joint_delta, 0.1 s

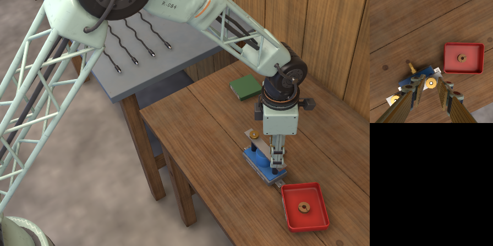R joints 8 40 104 0 37 -152, 791 -103 121, 0 0 -100, -58 -82 0, 35. Torso joints 161. Camera 313 -652 1140, 24 60 -76, 86 -50 -12

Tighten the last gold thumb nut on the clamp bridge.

R500500500500500478500
